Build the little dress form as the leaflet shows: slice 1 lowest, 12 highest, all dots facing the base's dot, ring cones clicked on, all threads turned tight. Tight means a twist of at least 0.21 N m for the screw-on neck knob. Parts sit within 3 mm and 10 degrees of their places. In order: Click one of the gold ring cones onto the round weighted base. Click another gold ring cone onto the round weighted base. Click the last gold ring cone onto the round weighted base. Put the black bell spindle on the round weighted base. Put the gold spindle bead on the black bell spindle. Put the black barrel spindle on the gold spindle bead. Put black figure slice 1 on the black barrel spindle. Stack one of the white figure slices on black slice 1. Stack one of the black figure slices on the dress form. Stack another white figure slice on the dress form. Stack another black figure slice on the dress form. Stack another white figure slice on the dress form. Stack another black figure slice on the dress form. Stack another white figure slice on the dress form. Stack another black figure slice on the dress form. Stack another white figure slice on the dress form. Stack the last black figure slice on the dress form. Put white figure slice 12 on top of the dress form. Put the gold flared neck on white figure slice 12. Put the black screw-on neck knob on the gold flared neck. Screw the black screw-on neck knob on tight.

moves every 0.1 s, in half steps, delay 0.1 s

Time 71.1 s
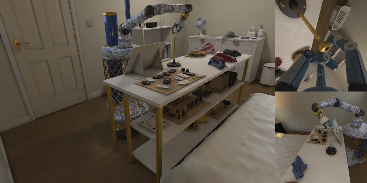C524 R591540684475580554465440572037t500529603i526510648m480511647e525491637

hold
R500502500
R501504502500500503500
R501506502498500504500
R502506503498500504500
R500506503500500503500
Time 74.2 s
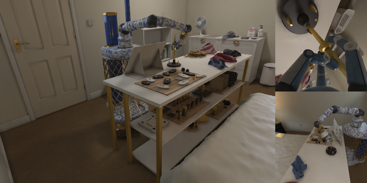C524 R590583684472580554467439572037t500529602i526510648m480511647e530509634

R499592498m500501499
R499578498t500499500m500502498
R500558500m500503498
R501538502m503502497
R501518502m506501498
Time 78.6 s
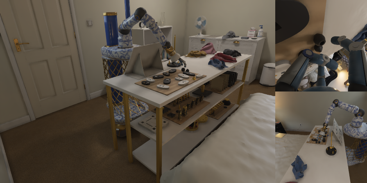C524 R594610629558580512579441516049t500528602i530517647m470517647e506495618

R500536500
R500530500
R500518500
hold
hold
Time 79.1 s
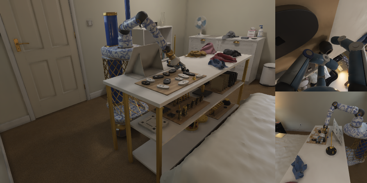C524 R594617629558580512579441516049t500528602i530517647m470517647e508502616

hold
Ri492495500m508495500
Ri493496501m507496501
Ri493496501m507496500
Ri493496500m507496499
Ri491495499m509495498
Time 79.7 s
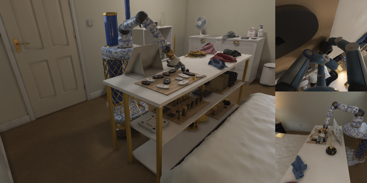C524 R594617629558580512579441516039t500528602i524513648m476513648e508502616

Ri490495498m509495498
Rm508497499
Ri492498498
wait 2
R500480500
R500456503
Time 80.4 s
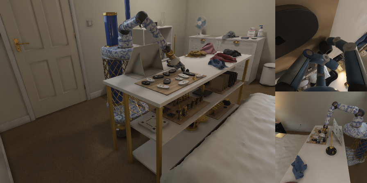C524 R594617629558580512579441516036t500528602i522511648m478511648e508502616

R501424512500490500500
R504400522500476500500
R506386535500458500500
R507384547500442500500
R509388553502432499500
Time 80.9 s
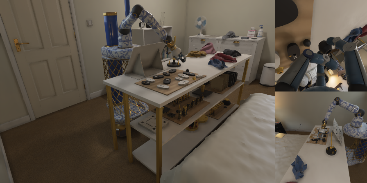C524 R595594635555580523574441532036t500528602i522511648m478510648e500490618

R509392556503424500500
R507398557503420500500e514520495
R506400558502418499500e538518507
R505402564503418500500
R502404566503418500500
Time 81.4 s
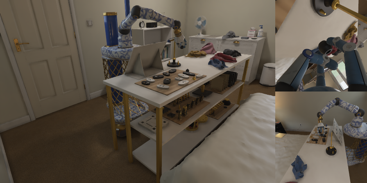C524 R596567650528580553538440571036t500528602i522511648m478510648e499491616

R498406571501418502500
R494408576500420500500
R490410584501426502500
R486416588501432502500
R486436585501446502500
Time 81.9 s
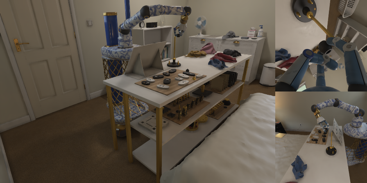C524 R593543670488580559485440579036t500528602i522511648m478510648e517492628

R486460575501460502500
R491492552501476502500
R496514528
R498516511
hold
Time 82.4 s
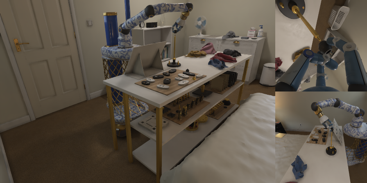C524 R590538683473580554466440572036t500528602i522511648m478510648e526491638

R500500500502500499500
R500500500
hold
hold
R500504500
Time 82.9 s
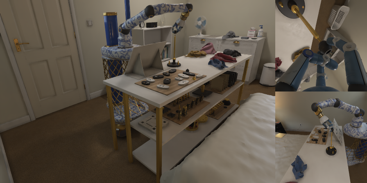C524 R590539684474580554466439572036t500528602i522511648m478510648e526491637

R499508498500500497500
R499512498
R499512498
R500512500
R500512500
